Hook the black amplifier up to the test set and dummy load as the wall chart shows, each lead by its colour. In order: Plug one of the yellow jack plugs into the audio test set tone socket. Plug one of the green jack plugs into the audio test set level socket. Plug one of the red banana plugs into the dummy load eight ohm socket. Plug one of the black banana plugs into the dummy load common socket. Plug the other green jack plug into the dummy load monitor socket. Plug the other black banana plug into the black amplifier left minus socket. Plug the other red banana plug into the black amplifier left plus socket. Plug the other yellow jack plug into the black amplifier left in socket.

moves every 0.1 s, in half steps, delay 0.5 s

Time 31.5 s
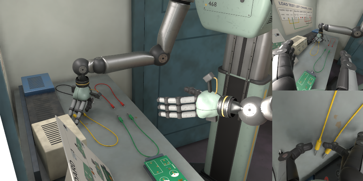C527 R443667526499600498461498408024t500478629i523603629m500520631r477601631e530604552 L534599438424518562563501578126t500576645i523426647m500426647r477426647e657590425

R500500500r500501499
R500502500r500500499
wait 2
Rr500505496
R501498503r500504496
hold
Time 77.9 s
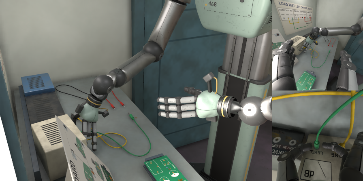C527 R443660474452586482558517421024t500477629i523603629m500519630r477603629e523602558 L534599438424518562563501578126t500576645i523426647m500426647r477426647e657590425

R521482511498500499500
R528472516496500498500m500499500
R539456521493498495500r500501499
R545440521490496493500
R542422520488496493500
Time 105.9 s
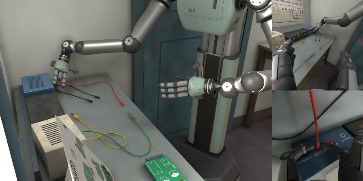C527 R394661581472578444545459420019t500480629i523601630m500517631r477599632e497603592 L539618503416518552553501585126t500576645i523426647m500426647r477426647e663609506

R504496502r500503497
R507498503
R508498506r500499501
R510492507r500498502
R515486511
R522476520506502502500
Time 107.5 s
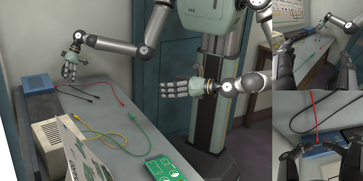C527 R407649590461585464549485414022t500480629i523601631m500519631r477603629e516615594 L539618503416518552553501585126t500576645i523426647m500426647r477426647e663609506

R540494473529454513500
R539496475527452509500
R539496475523452508500
R540500473521452507500
R539502475522452505500
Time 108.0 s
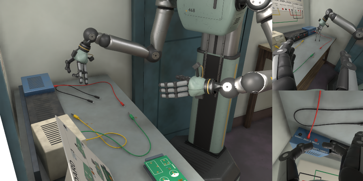C527 R419642583451585481576531442022t500480629i523601631m500519631r477603629e527625621 L539618503416518552553501585126t500576645i523426647m500426647r477426647e663609506

R538508477523452501500
R536514476525454498500
R534520477527456492500e497496472
R532522477527454488500e493494465
R532526477524454484500e494492454
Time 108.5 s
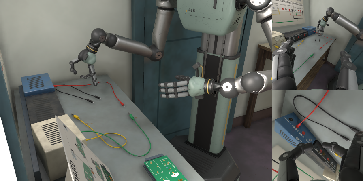C527 R429642575453586480588546490022t500480629i523601631m500519631r477603629e532626622 L539618503416518552553501585126t500576645i523426647m500426647r477426647e663609506

R527528477522458483500e488488447
R517534481522466479500e472484449
R506542485522476474500e454480454
R495548487520488469500e442476462
R487546490517496470500e436474473
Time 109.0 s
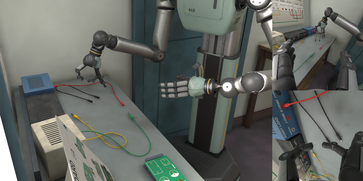C527 R439647568468593483584536541022t500480629i523601631m500519631r477603629e532624613 L539618503416518552553501585126t500576645i523426647m500426647r477426647e663609506

R489534495514498478500
R494520499510500487500
R497508501
hold
hold
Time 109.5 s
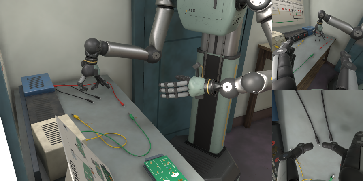C527 R442659563494600497576507564022t500480629i523601631m500519631r477603629e520619602 L539618503416518552553501585126t500576645i523426647m500426647r477426647e663609506

R502498501500500500500
hold
R501500498
R503502499
R503502497498502499500
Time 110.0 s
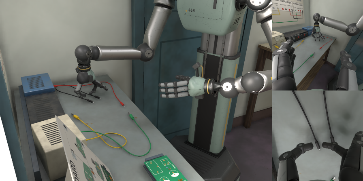C527 R441663563503600503576496565022t500480629i523601631m500519631r477603629e515617601 L539618503416518552553501585126t500576645i523426647m500426647r477426647e663609506

R506504496
R506506496500502500500
R504506495
R504506495500502500500
R505506493
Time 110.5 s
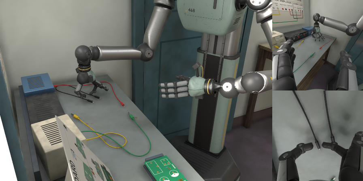C527 R441664562503600503576496565022t500480629i523601631m500519631r477603629e515617601 L539618503416518552553501585126t500576645i523426647m500426647r477426647e663609506

R504506495
R503508499
R504508502500502500500
R502510501
R502510501
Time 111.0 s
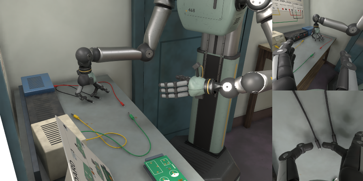C527 R442666560503600502577496563022t500480629i523601631m500519631r477603629e516617601 L539618503416518552553501585126t500576645i523426647m500426647r477426647e663609506

R501510503
R501508503
R502508501
R500510500
R501498503
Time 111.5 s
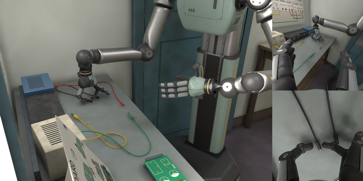C527 R443669560503600503578496563022t500480629i523601631m500519631r477603629e515618602 L539618503416518552553501585126t500576645i523426647m500426647r477426647e663609506

hold
hold
hold
hold
hold
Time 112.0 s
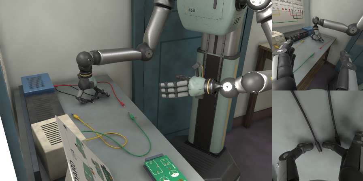C527 R443671560503600502578496563021t500480628i523601631m500519630r477603629e515618603 L539618503416518552553501585126t500576645i523426647m500426647r477426647e663609506

R500500500
R500502500
hold
Rt500499501
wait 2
Rt500502501i500502498m500497500
Rt500504501m500495500
Rm500495500
Rt500504500m500495500
Rt500503500m500495500
R503502503t500503500m500495500
Rt500503500m500495500
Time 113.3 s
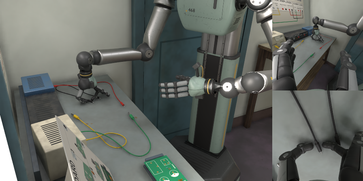C527 R443670560503600502578496563020t500481628i523601631m500518631r477603629e515618603 L539618503416518552553501585126t500576645i523426647m500426647r477426647e663609506

Rt500501499i500502498m500495497r500499501
Rt500508495i500499500m500485490r500495504
Rt500514490i500497503m500477482r500494505
Rt500516489i500495504m500476481r500494505
Rt500517490i500494505m500476482r500494505
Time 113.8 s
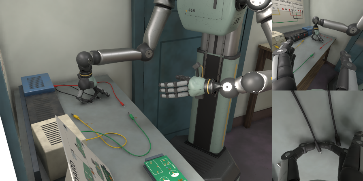C527 R443670560503600502578496563008t500485629i523600631m500511631r477603629e515618603 L539618503416518552553501585126t500576645i523426647m500426647r477426647e663609506

Ri500493505r500494505
Ri500493505r500494505
Ri500493505m500475481r500493505
Ri500509492r500509492
Ri500511490
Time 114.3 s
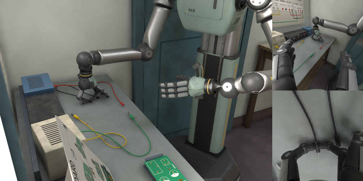C527 R443671560504600503578496563003t500487627i523597634m500508629r477598633e515618603 L539618503416518552553501585126t500576645i523426647m500426647r477426647e663609506

R500502500497500503500r500512489
Rt500515490i500511490r500506494
R501500503i500506495r500501499
Ri500502498r500498502
hold
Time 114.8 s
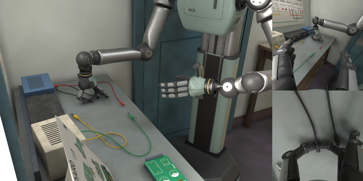C527 R443670560504600503578495563003t500488627i523595635m500509629r477598634e515617603 L539618503416518552553501585126t500576645i523426647m500426647r477426647e663609506

hold
hold
hold
R501490503
R499478502
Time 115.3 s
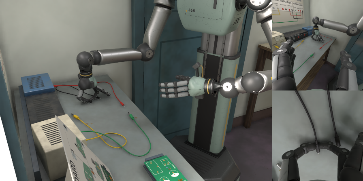C527 R443671560503600502578496563003t500488627i523603628m500509629r477604627e515618603 L539618503416518552553501585126t500576645i523426647m500426647r477426647e663609506

R497462503498504504500
R496448509494510508500
R492444518490520518500
R487444525485530524500
R482448532479536528500
R479452534476538531500
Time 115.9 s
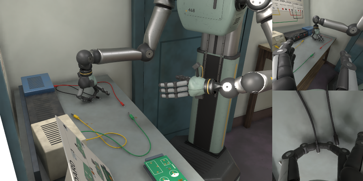C527 R443668560503600502578497562003t500488627i523603629m500509630r477603628e516618603 L539618503416518552553501585126t500576645i523426647m500426647r477426647e663609506

R479454534472538529500
R477454534471538527500
R477462534471538522500
R474470537471540516500
R470480539473544506500
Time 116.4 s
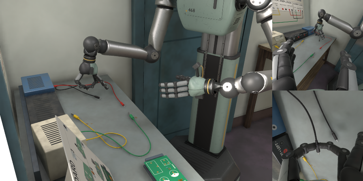C527 R438652567477597489590525535003t500488627i523603629m500509630r477603628e525622609 L539618503416518552553501585126t500576645i523426647m500426647r477426647e663609506

R467488542476546501500
R466496544478548495500
R468500545480548491500
R467504542481546488500
R468510541484544480500
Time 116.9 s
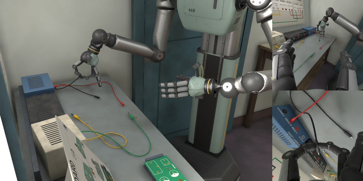C527 R430642576454586479589545490003t500488627i523603629m500509630r477603628e532625619 L539618503416518552553501585126t500576645i523426647m500426647r477426647e663609506

R468518539490542472500
R468524534493540465500
R468528534497538462500
R471530533499538461500
R471530531504538460500
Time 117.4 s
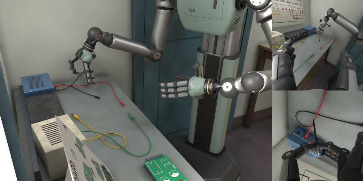C527 R420643588455588484578530444003t500488627i523603629m500509630r477603628e527624618 L539618503416518552553501585126t500576645i523426647m500426647r477426647e663609506

R469530528505536463500
R464532519505528472500
R460532507504520480500
R460526496502512490500
R465518490502506496500
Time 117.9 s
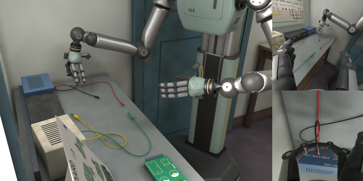C527 R412652597485599493557503418003t500488627i523603629m500509630r477603628e507617616 L539618503416518552553501585126t500576645i523426647m500426647r477426647e663609506

R476510490
R483504493
R491498496
R496496498
hold
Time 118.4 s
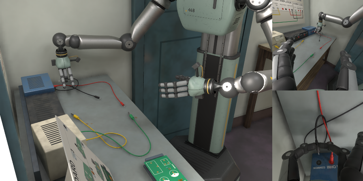C527 R402660598502600498542497409003t500488627i523603629m500509630r477603628e490606615 L539618503416518552553501585126t500576645i523426647m500426647r477426647e663609506

hold
hold
hold
hold
hold
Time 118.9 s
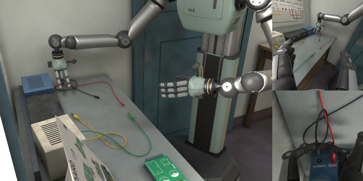C527 R399661596502600498542497409003t500488627i523603629m500509630r477603628e487603615 L539618503416518552553501585126t500576645i523426647m500426647r477426647e663609506

R501498498
R497498497
R493496497
R492496499
R492498499
R493496497499500502500
R493496497
R493496497
R493496497
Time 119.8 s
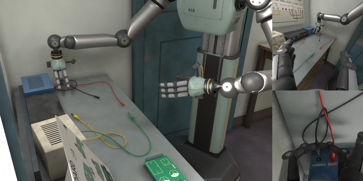C527 R398661595502600498542497409003t500488627i523603629m500509630r477603628e485602615 L539618503416518552553501585126t500576645i523426647m500426647r477426647e663609506

R493498497498500499500
R493496497496500498500
R493496497494498498500
R494498498494496499500
R494498498494494499500
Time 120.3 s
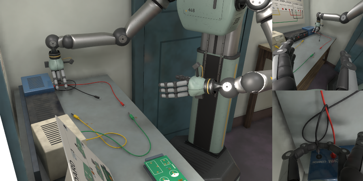C527 R395661594501600497542497409003t500488627i523603629m500509630r477603628e483599614 L539618503416518552553501585126t500576645i523426647m500426647r477426647e663609506

R496496498494494498500
R496496498494494498500
R497496497496494500500
R497496497497496501500
hold
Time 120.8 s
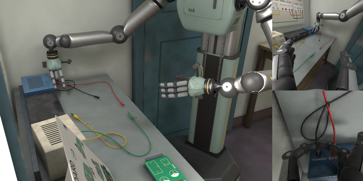C527 R393661593503600493544492411003t500488627i523603629m500509630r477603628e480596613 L539618503416518552553501585126t500576645i523426647m500426647r477426647e663609506

hold
R498496499498500499500
R496496498486506492500
R494496498478512491500
R494496498486510507500
